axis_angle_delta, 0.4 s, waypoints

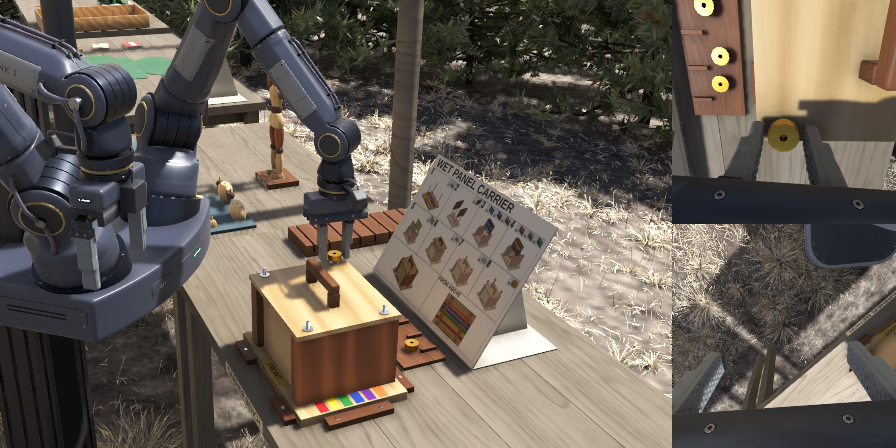R 269 -372 1141, 0 0 -100, 0 100 0, 110. L 441 100 957, 0 0 -100, -81 -59 0, 34. Base. Camera 800 -1221 1629, -24 88 -41, 96 27 2

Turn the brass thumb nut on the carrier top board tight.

right position: 0.0 0.0 0.0
left position: 0.0 0.0 0.0; rotation: 0.01 0.01 1.00 12.1; gripper: 0.0
base: 0.0 0.0 0.0
